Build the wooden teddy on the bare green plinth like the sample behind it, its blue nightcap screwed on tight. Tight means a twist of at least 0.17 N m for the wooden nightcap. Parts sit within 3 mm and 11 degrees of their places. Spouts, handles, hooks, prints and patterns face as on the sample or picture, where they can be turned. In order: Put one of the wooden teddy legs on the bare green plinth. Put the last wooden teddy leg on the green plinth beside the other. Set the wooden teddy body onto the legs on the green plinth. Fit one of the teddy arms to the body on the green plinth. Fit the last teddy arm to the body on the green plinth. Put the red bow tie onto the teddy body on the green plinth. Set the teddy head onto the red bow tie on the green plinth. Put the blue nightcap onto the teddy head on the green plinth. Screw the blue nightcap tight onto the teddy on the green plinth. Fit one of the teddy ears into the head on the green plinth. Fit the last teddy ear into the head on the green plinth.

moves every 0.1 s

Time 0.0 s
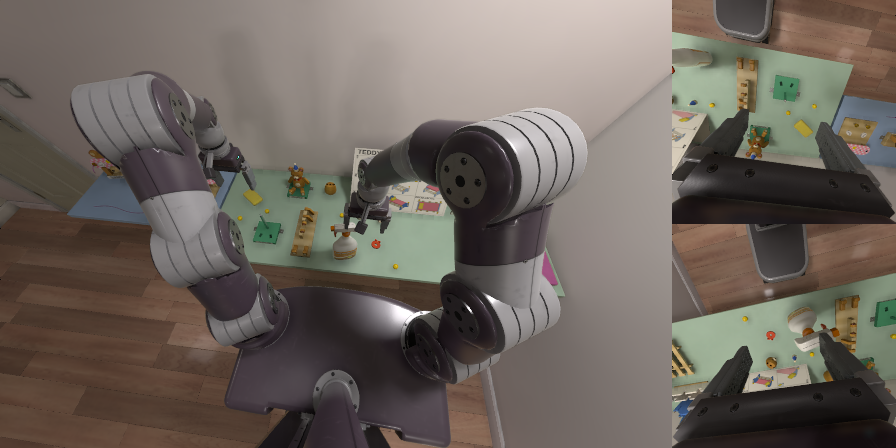C559 R518648335500600500401500514094e535540289 L420637365500600499401500513094e440543309

R501499499 L501499499
B500503500
B499513502
B498525503
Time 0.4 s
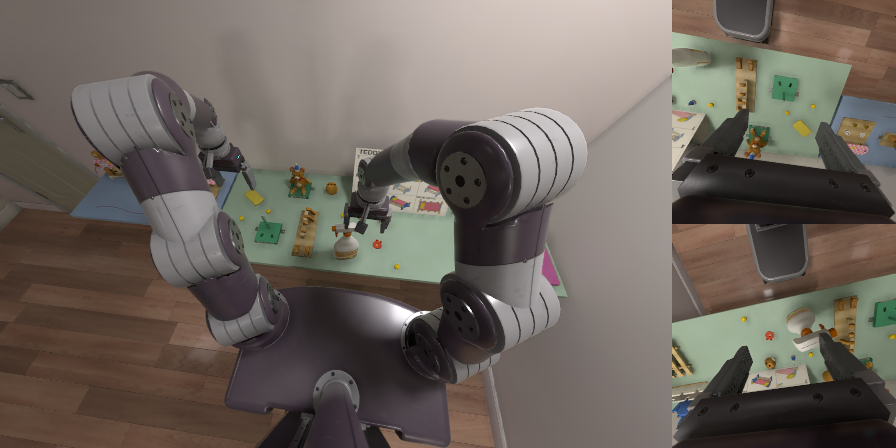C559 R518648335500600499401500514094e534540289 L419636365499600499401500513094e439543310

B497538505
B497548506
B496556507
B496560507
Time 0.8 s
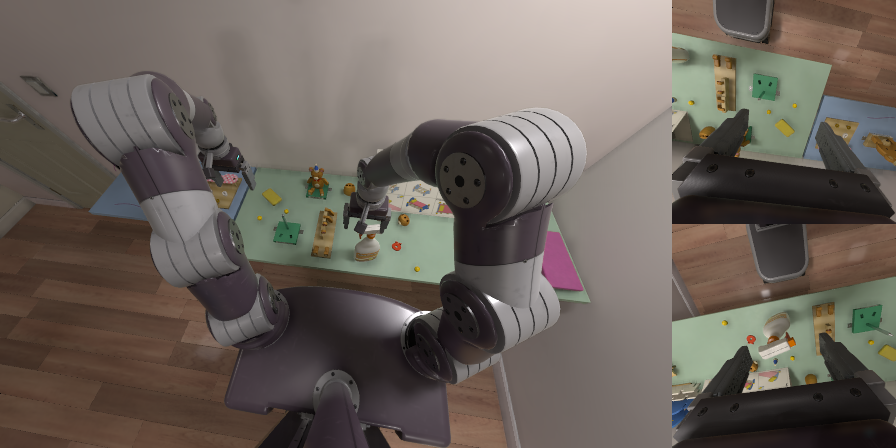C559 R518648335500600499401500514094e539540289 L420637365500600499401500513094e444543309

B495562508
B495562508
B496558507
B497550506
